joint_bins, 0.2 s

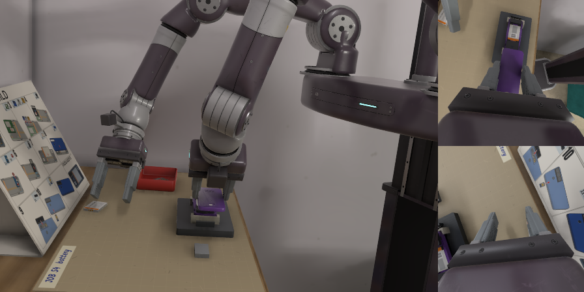R joints 16 65 26 66 74 36 41, 563 -200 65, 33 49 -81, 83 -56 0, 60. L joints -11 49 34 78 63 46 25, 413 -24 122, -20 -61 -76, -94 33 -1, 47. Torso joints 845. Base. Camera 761 760 391, -41 -89 -21, -91 40 8

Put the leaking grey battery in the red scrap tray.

129 130 126 127 125 129 130 162 128 128 128 128 128 128 128 99 128 128 128 128
